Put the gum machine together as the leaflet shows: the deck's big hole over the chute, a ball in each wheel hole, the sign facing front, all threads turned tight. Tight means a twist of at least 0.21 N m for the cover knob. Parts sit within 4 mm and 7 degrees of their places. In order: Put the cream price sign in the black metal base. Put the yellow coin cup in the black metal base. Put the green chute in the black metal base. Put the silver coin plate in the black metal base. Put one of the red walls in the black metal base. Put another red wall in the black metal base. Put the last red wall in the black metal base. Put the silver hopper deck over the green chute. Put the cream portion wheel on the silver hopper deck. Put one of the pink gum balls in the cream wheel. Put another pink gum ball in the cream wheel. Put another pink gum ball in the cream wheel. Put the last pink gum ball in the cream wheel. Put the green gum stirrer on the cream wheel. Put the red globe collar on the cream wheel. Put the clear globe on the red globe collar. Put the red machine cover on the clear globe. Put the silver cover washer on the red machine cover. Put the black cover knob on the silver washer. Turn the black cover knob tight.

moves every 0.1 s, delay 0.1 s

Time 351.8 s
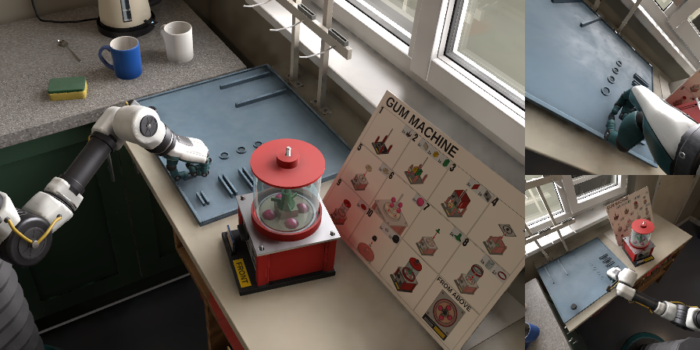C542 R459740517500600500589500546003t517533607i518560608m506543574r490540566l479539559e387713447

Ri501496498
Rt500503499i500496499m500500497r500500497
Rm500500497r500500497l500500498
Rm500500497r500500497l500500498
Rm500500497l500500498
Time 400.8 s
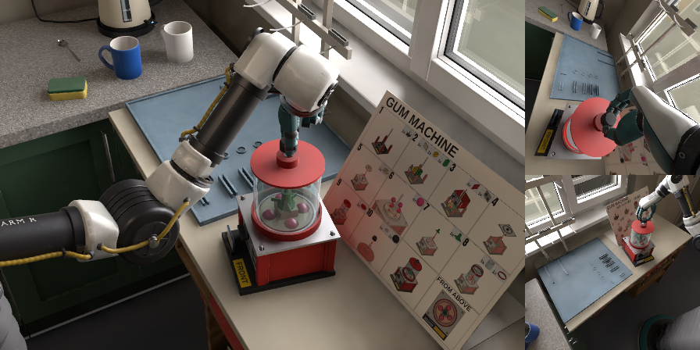C542 R511671463498600501503499600023t516526624i523565625m507563625r490543556l478542551e454663407

hold
R498499499
hold
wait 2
R498499499500522500500t503519495
R498500499499543500500
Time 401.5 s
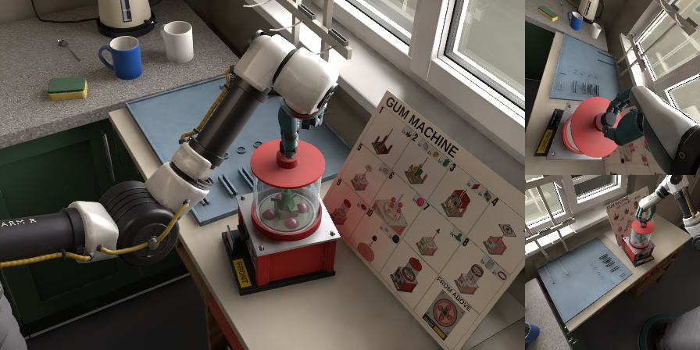C542 R511671463498600501503499600023t516526624i523565625m507563625r490543556l478542551e453663407

R497500498499555500500m499494498
R497500499499556501500
R497500499498557501500
R497500499498556501500
R497500499498556500500
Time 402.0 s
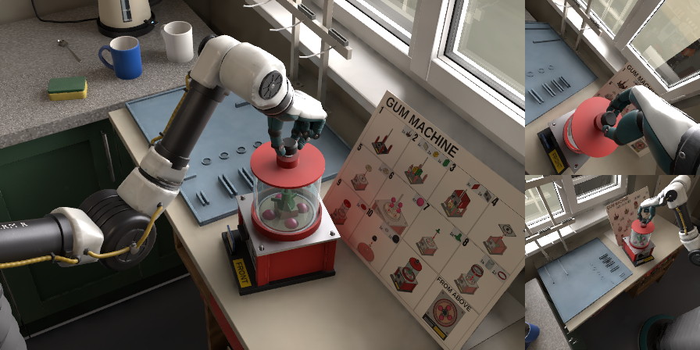C542 R511671462497600502578501563022t516527624i523565626m506563625r490543556l478542551e442673415

R497500500498556500500
R497499500497556501500
R497499500497555501500
R497500500498551501500
R497499501498546500500t502519494
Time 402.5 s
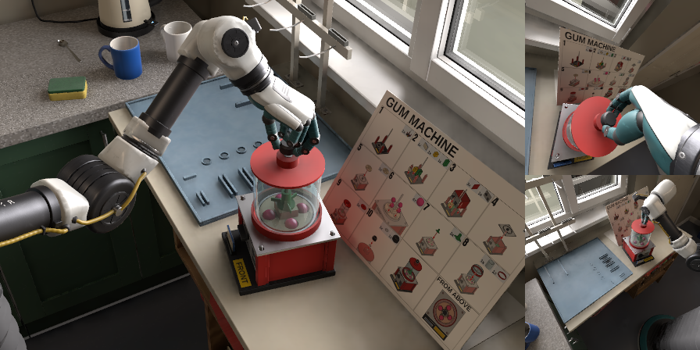C542 R510672462498600501593503463022t516526624i523565625m506563625r490543556l478542551e435662429

R497499500499535500500
R497499500499519500500
hold
R497499500500501501500
hold
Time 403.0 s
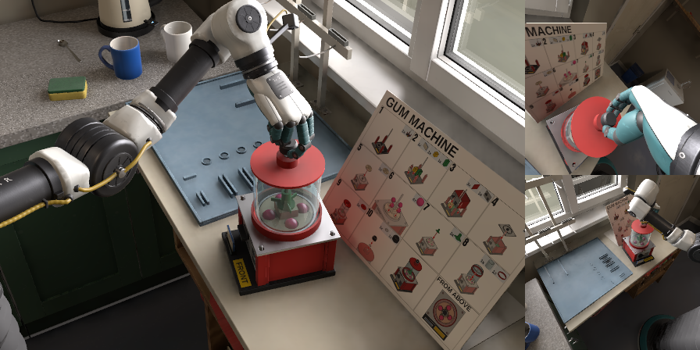C542 R510672462498600501570502429022t515526624i523565625m506563625r490543556l478542551e436652431

hold
R498499500500498500500t501515496i499489497m500496499
R498499500500493500500t500506499i500496499m500498500
R498499500501480500500t500499500i500501500m500501500
R498499500501467500500t500497500i499503500m500503500
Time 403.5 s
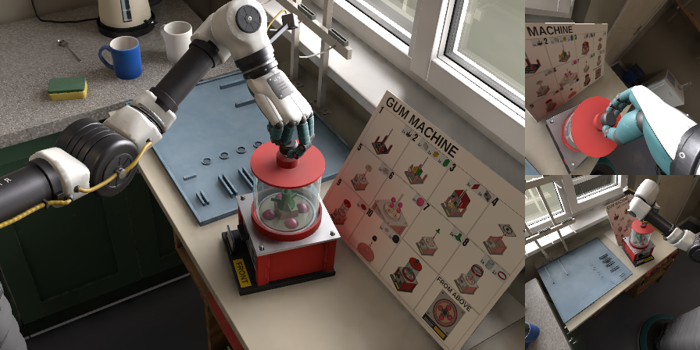C542 R510672462498600501573502431023t516526624i523565626m506563625r490543556l478542551e436653431

R499500500501457500500t500495500i499504500m500505500
R499499500501451500500t499495500i500505500m500509500r500499504l500499501
R499498500501447499500t499498500i501505500m500508500l501498505
R499497500502446499500i501502500m500504500r500497504l500498504
R500497500502445499500t500501500r500499505l500498506
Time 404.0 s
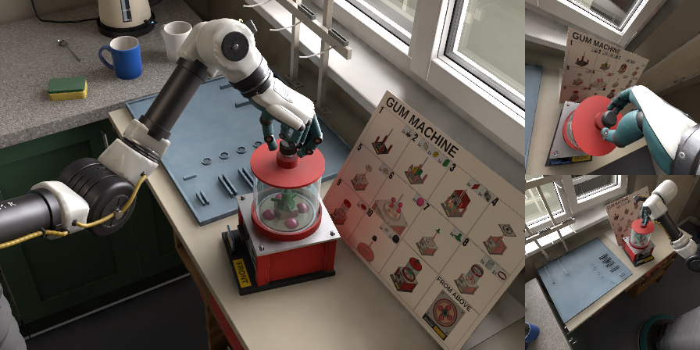C542 R510672462497600501600503497036t515521624i523572626m506572625r490542559l478541552e434669425

R500497500502446499500m500499500r500499505l500499504
R499498500502445499500l501499504
R499497501502445499500
R499497501501445499500r500500501
R499497501501446500500r500500501
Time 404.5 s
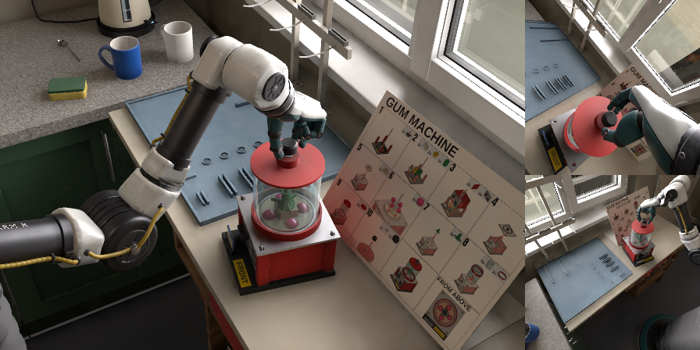C542 R511672462498600501559501581036t515522624i524572626m506572625r490540565l479539559e445673412

R498497500502455500500
R498497500502474501500
hold
hold
hold
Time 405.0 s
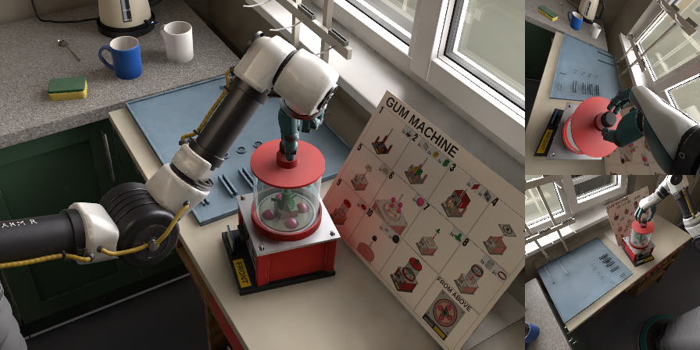C542 R511672463498600501503499600036t515522624i524572626m506572625r490540566l479539559e453663407

Rt500505500i500494500m500495500
hold
Ri500494500m500495500
Rt500499500i500493500m500495500
Ri500498500m500495500
